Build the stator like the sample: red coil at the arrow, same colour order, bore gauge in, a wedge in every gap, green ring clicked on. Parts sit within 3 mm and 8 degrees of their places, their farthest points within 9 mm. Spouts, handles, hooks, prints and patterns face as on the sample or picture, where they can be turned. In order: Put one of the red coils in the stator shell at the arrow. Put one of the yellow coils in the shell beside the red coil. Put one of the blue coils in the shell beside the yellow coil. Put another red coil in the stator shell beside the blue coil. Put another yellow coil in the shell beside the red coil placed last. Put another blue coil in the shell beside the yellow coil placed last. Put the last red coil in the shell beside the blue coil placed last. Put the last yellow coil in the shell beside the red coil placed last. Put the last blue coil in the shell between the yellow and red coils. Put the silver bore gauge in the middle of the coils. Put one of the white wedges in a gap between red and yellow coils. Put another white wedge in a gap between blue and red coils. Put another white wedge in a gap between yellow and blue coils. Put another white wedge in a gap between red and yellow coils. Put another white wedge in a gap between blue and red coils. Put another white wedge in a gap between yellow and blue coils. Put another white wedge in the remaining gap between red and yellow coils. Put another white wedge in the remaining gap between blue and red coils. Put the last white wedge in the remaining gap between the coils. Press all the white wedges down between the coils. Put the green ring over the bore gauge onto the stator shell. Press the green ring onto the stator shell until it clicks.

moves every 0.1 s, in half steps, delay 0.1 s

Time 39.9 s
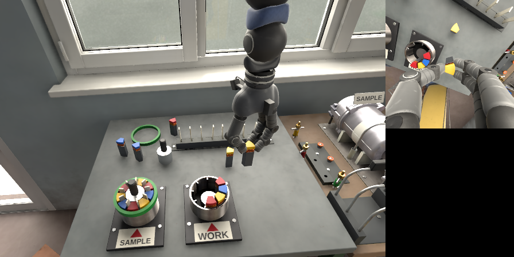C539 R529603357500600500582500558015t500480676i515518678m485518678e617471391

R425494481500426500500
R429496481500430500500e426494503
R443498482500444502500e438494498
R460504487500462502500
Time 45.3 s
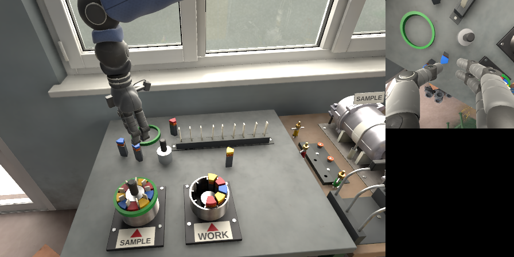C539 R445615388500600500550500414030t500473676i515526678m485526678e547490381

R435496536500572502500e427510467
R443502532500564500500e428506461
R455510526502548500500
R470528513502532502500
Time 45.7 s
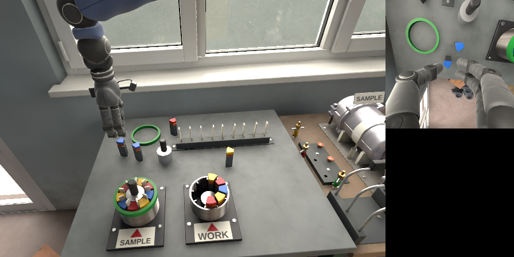C539 R433616396500600499505499400030t500473676i515526678m485526678e533492374

R486536505502516502500
R496530498
R500516496502500500500
hold
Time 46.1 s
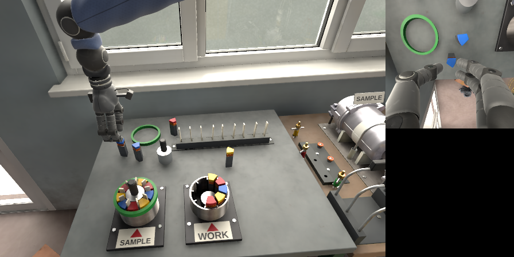C539 R431623397500600500498500400030t500473676i515526678m485526678e530498372

hold
hold
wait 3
R502498498
hold
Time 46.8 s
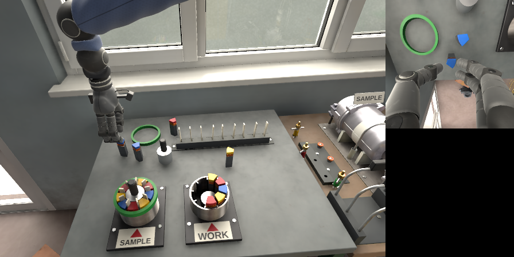C539 R431623397500600500498500400030t500473676i515526678m485526678e530498372

hold
hold
R502500494500504500500
R502504492500508500500
R502512492
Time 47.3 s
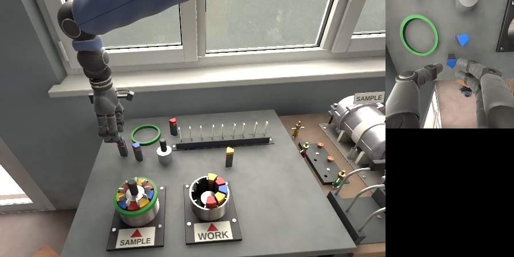C539 R431624396500600500496500400030t500473676i515526678m485526678e531498372

R502518494t500503501i500495500m500496500
R500522496t500504501i500494500m500495500
R500520498t500504500m500495500
R500514498t500506500i500494500m500495500
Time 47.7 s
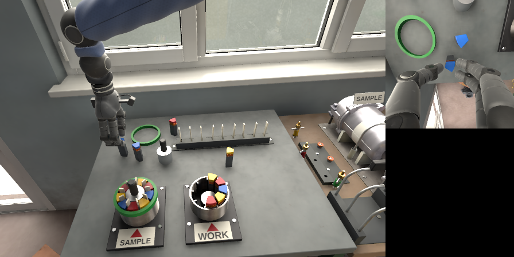C539 R431628396500600500494500400023t500476677i515522678m485522678e530502371

R502508498t500501500i500499500m500495500
R502504496m500495500
Rt500501499i500498499m500499499
Rt500508497i500494498m500497498
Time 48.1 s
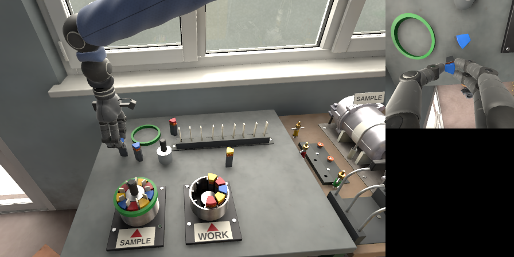C539 R432630396500600500494500400019t500477677i515520679m485518678e530503371

Rt500514495i500490496m500493497
R500494498t500517494i500488496m500490496
R500480498t500515495i500488496
R500460496502502500500m500489496
